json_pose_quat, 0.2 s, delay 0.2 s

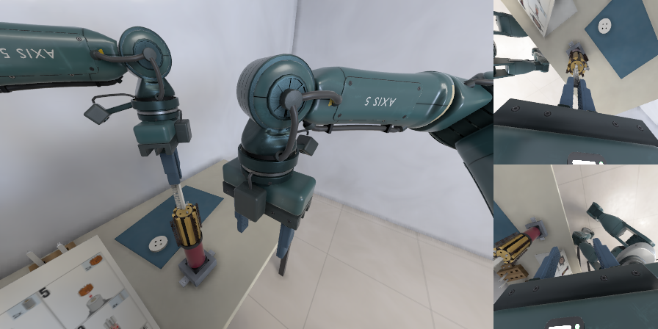R 287 -63 304, 0 1 -100, -71 -70 -1, 64. L 424 91 342, 0 0 -100, 100 0 0, 10. Base. Head -9 29. Camera 119 -14 531, 86 -13 -49, -15 -99 0
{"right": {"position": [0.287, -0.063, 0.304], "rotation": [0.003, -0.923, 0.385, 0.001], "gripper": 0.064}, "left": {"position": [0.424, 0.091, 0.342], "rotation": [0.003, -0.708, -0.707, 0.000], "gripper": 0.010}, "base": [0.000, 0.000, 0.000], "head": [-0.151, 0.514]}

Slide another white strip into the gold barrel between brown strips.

{"left": {"position": [0.426, 0.110, 0.338], "rotation": [0.003, -0.708, -0.706, 0.000], "gripper": 0.000}}
